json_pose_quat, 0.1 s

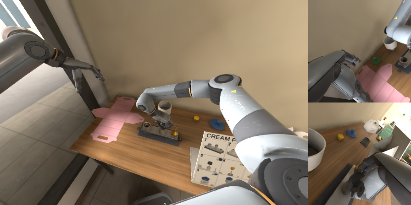R 492 -165 947, 1 -1 -100, -40 -91 1, 43, tips 19 16 124, 26 74 125, 6 77 124, -14 43 56. L 605 177 1233, 0 0 -100, -71 70 0, 96, tips 17 13 122, 29 -106 123, 6 -107 125, -18 -107 121. Base. Camera 133 -19 1504, 70 -17 -69, -23 -97 0
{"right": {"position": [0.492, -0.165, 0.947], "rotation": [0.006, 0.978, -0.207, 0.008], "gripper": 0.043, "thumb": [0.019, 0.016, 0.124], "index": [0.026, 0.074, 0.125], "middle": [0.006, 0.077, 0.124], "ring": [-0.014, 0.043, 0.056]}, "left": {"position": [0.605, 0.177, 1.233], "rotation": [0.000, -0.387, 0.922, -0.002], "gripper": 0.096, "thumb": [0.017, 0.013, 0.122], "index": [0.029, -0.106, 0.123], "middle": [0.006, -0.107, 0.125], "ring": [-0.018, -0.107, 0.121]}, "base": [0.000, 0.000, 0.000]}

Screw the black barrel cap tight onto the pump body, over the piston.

{"right": {"position": [0.487, -0.165, 0.947], "rotation": [0.003, 0.903, -0.430, 0.006], "gripper": 0.028, "thumb": [0.017, 0.035, 0.121], "index": [0.025, 0.066, 0.123], "middle": [0.006, 0.068, 0.122], "ring": [-0.013, 0.043, 0.056]}, "left": {"position": [0.603, 0.177, 1.235], "rotation": [0.001, -0.387, 0.922, -0.003]}}
